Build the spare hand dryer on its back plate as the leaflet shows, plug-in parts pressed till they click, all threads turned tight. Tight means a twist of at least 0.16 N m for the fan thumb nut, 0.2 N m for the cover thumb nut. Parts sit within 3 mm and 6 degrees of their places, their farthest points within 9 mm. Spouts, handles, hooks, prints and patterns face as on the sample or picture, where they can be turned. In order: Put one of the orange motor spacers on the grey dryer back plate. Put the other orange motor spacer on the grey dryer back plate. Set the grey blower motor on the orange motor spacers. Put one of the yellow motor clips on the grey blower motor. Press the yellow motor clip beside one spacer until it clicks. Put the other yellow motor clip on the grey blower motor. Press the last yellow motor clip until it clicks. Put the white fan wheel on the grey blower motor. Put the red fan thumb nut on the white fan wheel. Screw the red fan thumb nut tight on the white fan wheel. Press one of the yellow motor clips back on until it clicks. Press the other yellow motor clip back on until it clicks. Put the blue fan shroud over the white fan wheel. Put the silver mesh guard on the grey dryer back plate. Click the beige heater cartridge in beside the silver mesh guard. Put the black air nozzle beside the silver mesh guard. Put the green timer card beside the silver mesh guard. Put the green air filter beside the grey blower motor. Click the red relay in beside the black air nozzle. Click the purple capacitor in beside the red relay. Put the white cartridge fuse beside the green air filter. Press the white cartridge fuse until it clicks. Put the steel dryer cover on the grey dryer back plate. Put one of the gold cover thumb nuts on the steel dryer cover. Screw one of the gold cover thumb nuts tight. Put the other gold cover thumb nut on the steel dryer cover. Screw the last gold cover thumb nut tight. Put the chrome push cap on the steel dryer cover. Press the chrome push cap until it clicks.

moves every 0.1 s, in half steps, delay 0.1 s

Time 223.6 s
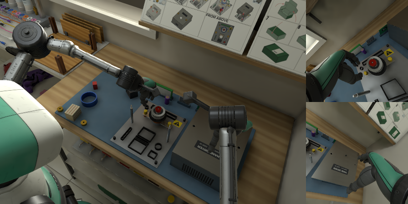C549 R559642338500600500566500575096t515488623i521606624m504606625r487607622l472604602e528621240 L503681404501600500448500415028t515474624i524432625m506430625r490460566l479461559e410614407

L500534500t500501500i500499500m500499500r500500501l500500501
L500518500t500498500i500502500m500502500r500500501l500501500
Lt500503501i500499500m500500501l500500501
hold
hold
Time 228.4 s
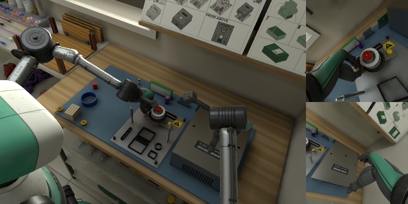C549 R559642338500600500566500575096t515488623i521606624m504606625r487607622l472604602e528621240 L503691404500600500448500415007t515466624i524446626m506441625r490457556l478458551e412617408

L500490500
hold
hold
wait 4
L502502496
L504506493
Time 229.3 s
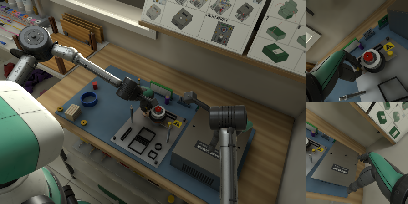C549 R559642337500600500566500575096t515488623i521606624m504606625r487607622l472604602e528621240 L503690404500600500448500415007t515466624i524446626m506441625r490457556l478458551e412617408

L504506496
L500506500
L497504503
L497504503
L499506501
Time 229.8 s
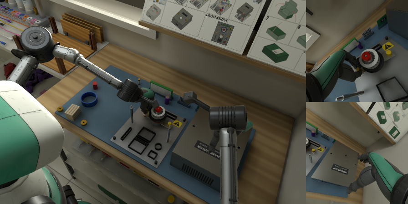C549 R559642337500600500566500575096t515488623i521606624m504606625r487607622l472604602e528621240 L503692403500600500448500415007t515466624i524446626m506442625r490457556l478458551e412617408

L500508500
L500508500t500489497i499505498m500505498
Lt500488497m500506498
Lt500487496i499506497
Li499505498
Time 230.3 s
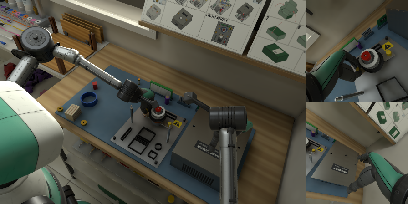C549 R559642337500600500566500575096t515488623i521606624m504606625r487607622l472604602e528621240 L504692403501600500448500415007t515466624i524447625m506442625r490457556l478458551e413618408

hold
L499502501
L500500500
L499498499
L500496497
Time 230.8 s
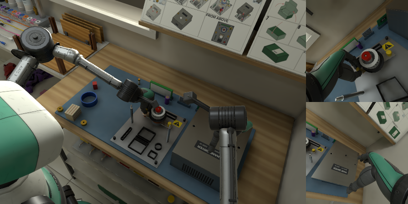C549 R559642337500600500566500575096t515488623i521606624m504606625r487607622l472604602e528621240 L503692403500600500448500415006t515466624i524446625m506442625r490457556l478458551e413618408

Lt501490497i499504498
L501496499t501492498i499503499m500505497
hold
hold
hold
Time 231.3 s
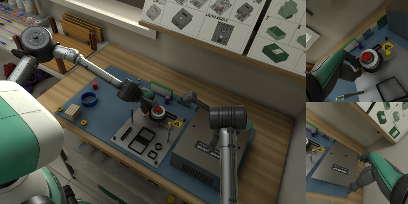C549 R559642337500600500566500575096t515488623i521606624m504606625r487607622l472604602e528621240 L504691403500600500448500415007t515466624i524446625m506442625r490457556l478458551e413617408

hold
hold
L496500501
L493502504
L496504504
L499504501
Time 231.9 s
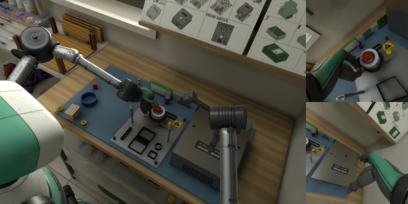C549 R559642337500600500566500575096t515488623i521606624m504606625r487607622l472604602e528621240 L503692403500600500448500415007t515466624i524446625m506442625r490457556l478458551e412618408

L500506500
L499506499
L499506499
L499504499
hold
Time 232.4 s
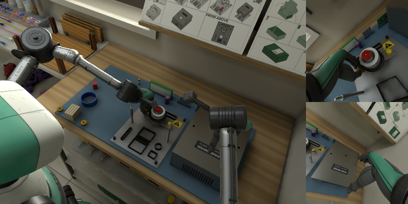C549 R559642337500600500566500575096t515488623i521606624m504606625r487607622l472604602e528621240 L503693403500600500448500415007t515466624i524446625m506442625r490457556l478458551e412618408

hold
L500500500
hold
hold
L499502501
